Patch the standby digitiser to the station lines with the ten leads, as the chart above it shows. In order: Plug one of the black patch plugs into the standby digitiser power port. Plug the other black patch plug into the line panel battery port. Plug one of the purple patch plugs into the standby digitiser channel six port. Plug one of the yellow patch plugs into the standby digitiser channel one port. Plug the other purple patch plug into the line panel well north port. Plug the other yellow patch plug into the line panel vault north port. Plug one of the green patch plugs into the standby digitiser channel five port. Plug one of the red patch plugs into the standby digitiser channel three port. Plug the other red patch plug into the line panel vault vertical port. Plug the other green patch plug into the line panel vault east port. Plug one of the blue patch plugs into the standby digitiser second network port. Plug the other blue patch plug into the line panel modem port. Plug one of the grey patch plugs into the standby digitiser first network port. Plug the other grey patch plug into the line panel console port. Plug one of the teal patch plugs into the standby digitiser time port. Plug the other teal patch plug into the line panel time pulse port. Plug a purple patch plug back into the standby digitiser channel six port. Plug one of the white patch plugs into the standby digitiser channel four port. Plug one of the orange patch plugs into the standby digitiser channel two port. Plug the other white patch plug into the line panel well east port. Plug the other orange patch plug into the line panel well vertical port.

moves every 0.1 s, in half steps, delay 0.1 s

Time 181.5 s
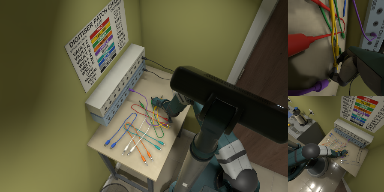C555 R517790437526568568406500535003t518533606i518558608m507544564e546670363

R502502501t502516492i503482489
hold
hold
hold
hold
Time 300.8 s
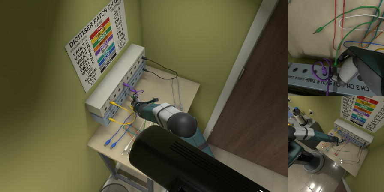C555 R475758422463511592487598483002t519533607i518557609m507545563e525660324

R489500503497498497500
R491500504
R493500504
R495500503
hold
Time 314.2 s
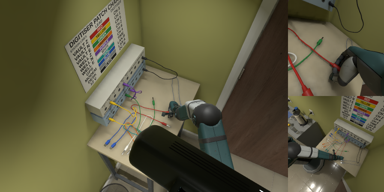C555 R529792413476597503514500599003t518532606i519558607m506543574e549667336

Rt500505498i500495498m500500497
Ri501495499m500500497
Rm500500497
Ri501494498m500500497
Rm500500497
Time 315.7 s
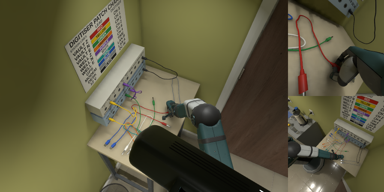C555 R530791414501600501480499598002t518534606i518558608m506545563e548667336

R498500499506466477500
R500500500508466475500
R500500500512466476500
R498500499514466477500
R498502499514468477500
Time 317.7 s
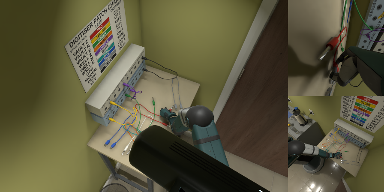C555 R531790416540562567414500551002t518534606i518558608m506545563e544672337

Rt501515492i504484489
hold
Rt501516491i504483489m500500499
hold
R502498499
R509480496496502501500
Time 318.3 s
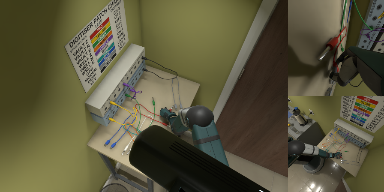C555 R531790416540562567414500551002t518534606i518558608m506545563e544671337

R517456490489504501500
R528424480484506500500
R532400473479504494500
R523390460476490479500
R509390451476474465500
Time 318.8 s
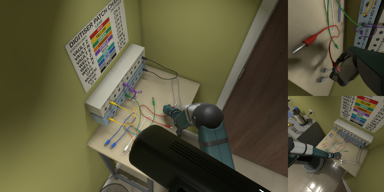C555 R536775412543569559416507553001t518534606i518557608m506545563e548655328

R488402441478454451500
R471416437482436444500
R454432438486422441500
R442446446488416443500
R425458464491416448500
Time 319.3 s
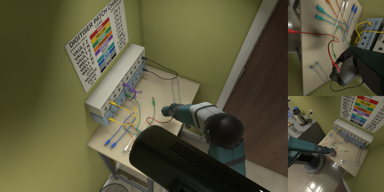C555 R531749396542559569415553506001t518534606i518557608m506545563e549634306

R406472482493416455500
R393492507494430467500
R387510529495448478500
R388522541495464486500
R395528545498476493500
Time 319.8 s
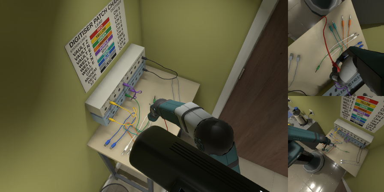C555 R504744395508553584456578455001t518534606i518557608m506545563e540635305

R406532544499482496500
R413534540501486498500
R422536529500490500500
R428536514502490501500
R439530497502490501500
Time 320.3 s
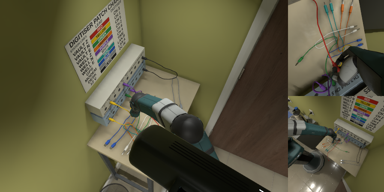C555 R479753406497555583468578447001t518534606i518557608m506545563e526651316

R449522481502492501500
R462514478500494500500
R476508481500496500500
R488504489
hold
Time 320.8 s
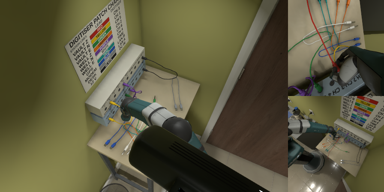C555 R466759403491555583471578445001t518534606i518557608m506545563e520657317

hold
hold
hold
hold
hold
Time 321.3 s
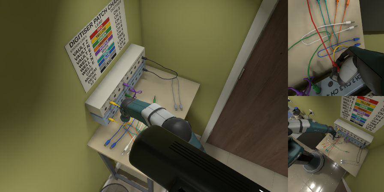C555 R466759402490555583471578445001t518534606i518557608m506545563e520656317

hold
hold
hold
hold
hold
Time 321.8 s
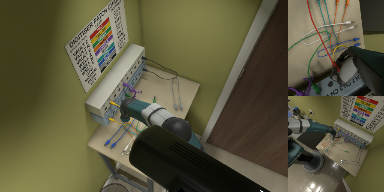C555 R466759402490555583471578445001t518534606i518557608m506545563e520656317

hold
hold
hold
hold
hold
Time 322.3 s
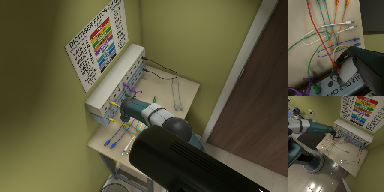C555 R466759402490555583471578445001t518534606i518557608m506545563e520656317

hold
hold
hold
hold
hold
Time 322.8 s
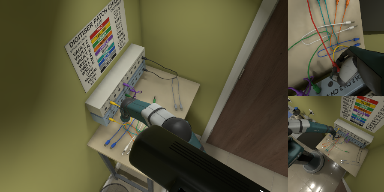C555 R466759402490555583471578445001t518534606i518557608m506545563e520656317

hold
hold
hold
hold
hold
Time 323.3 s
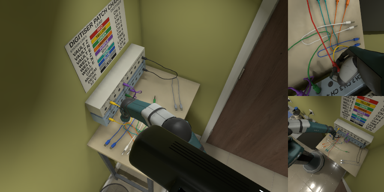C555 R466759402490555583471578445001t518534606i518557608m506545563e520656317

hold
hold
hold
hold
hold
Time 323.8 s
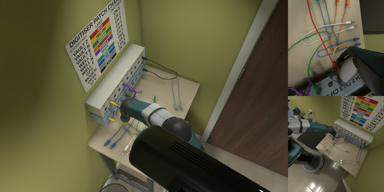C555 R466759402490555583471578445001t518534606i518557608m506545563e520656317

hold
hold
hold
hold
hold
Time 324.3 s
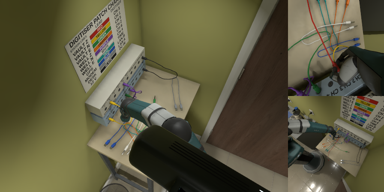C555 R466759402490555583471578445001t518534606i518557608m506545563e520656317

hold
hold
hold
hold
hold
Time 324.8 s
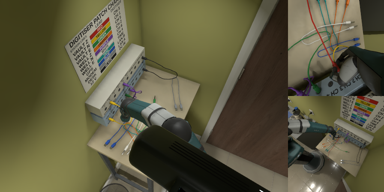C555 R466759402490555583471578445001t518534606i518557608m506545563e520656317

hold
hold
hold
hold
hold
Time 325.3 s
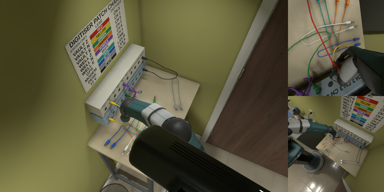C555 R466759402490555583471578445001t518534606i518557608m506545563e520656317

hold
hold
hold
hold
hold
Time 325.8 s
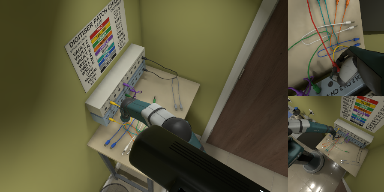C555 R466759402490555583471578445001t518534606i518557608m506545563e520656317

hold
hold
hold
hold
R495500503492506498500
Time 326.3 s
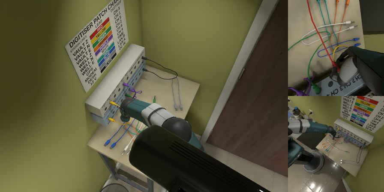C555 R466759402490555583471578445001t518534606i518557608m506545563e520656317

R488502505486510496500
R488502507490506497500
R490500506496502499500
R493498504
R493498504
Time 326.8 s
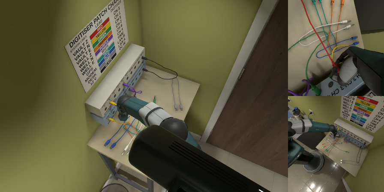C555 R464760403495560580470575441001t518534606i518557608m506545563e518660318

R495500505
hold
hold
hold
R497500503
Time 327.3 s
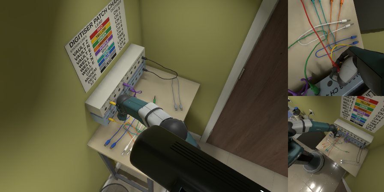C555 R463760404495560580470575441001t518534606i518557608m506545563e517661319

hold
hold
hold
hold
hold
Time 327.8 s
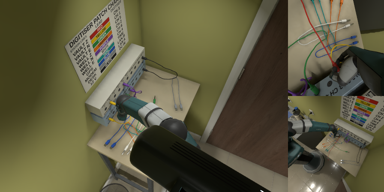C555 R463760403495560580470575441001t519534606i519557608m506545563e517661319

hold
hold
R501500504
hold
hold
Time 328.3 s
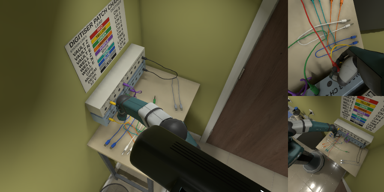C555 R463760403495560580470575441001t519534606i519557608m506545563e517661319

R506500502
R513500497
R513502497500500500500
R506504502501500502500
R497504505
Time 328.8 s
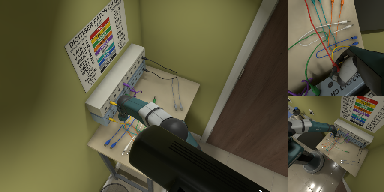C555 R464760403495560580470575442001t518534606i518557608m506545563e518660318

R492502506502500501500
R492500506
R493500504
R495500505
R495498505
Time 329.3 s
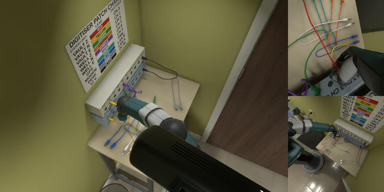C555 R463760404494559581469576443001t519534606i519557608m506545563e517661319

hold
R495498503
hold
hold
hold
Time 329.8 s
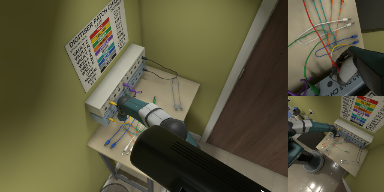C555 R463760404494559581469576443001t519534606i519557608m506545563e517661319

hold
hold
hold
hold
hold
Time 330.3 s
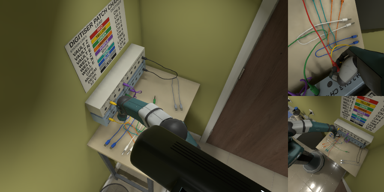C555 R463760404494559581469576442001t519534606i519557608m506545563e517661319

R496498507
hold
hold
hold
R504498501
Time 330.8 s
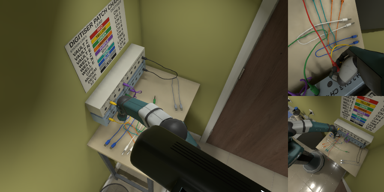C555 R463760404494559581469576442001t520534606i519557608m506545563e517661319

R511500499
R511506499
R508508502
R499506504
R493502504
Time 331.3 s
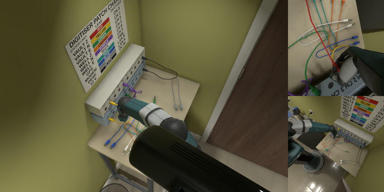C555 R464761403494559581469576443001t519534606i518557608m506545563e518661319

R493500504
R493500504
hold
R499502504
R501500504499500498500
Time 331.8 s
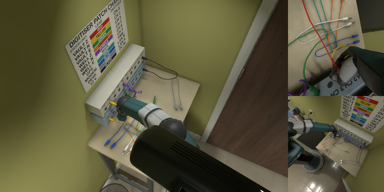C555 R462761404494558581469576443001t519534606i519557608m506545563e517662319

hold
R499500502
hold
hold
hold
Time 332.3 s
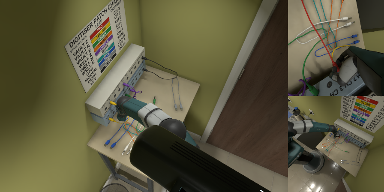C555 R462761404494559581469576443001t519534606i519557608m506545563e517662319

hold
hold
hold
R505502505
hold
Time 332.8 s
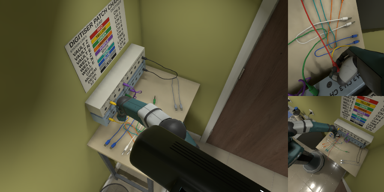C555 R462761404494559581469576443001t519534606i519557608m506545563e517662319

hold
R503500503
hold
hold
R501502504
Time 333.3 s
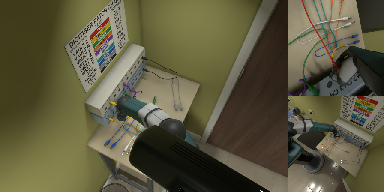C555 R462761404494559581469576443001t519534606i519557608m506545563e517662319

R499502504
R499500504
hold
hold
hold
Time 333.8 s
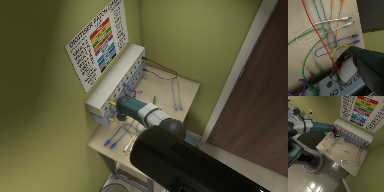C555 R462761404494558581469576443001t519534606i519557608m506545563e517663319

hold
hold
hold
hold
R501500504
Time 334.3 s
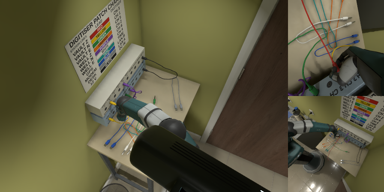C555 R461761404494558581469576443001t519534606i519557608m506545563e517663319

hold
hold
hold
hold
hold
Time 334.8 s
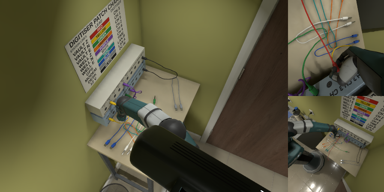C555 R461761404494558581469576443001t519534606i519557608m506545563e517663319

hold
R510500501
R517500496
R516496496501498498500
R509488498502496499500
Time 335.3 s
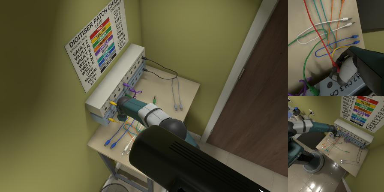C555 R463762404494559581469576443001t519534606i518557608m506545563e517661319

R505484497504494499500
R503486497504492499500
R500492500
R495498505
R490500506
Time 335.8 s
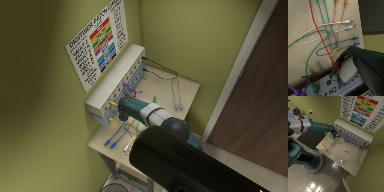C555 R464758403490556582473578444001t519534606i518557608m506545563e519658317

R491500504500498500500
hold
hold
hold
R496498501
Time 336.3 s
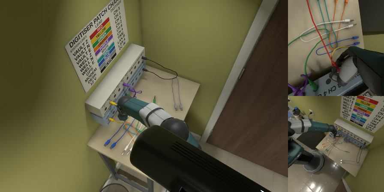C555 R462759404490556582473578443001t519534606i519557608m506545563e518659318

hold
hold
hold
hold
hold
